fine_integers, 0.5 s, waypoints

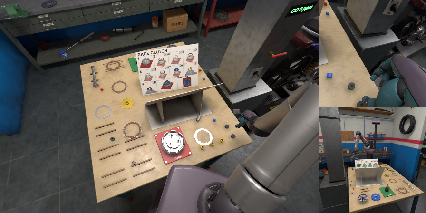R 503 -95 160, 4 14 -99, 97 -24 1, 22, tips 15 21 124, 15 72 126, 7 44 74, -10 40 66, -22 39 60. Base. Camera 7 177 913, 50 18 -85, 34 -94 0
50268,-9456,15957,-24037,-18746,-1866,2160,1503,2147,12447,1488,7227,12564,651,4387,7429,-981,4001,6584,-2158,3889,5978,0,0,0

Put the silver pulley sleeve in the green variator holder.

50084,-1707,12941,-27653,-10738,-5224,2148,1512,2153,12448,1477,7239,12561,647,4393,7384,-981,4001,6592,-2136,3893,5902,-1,0,0
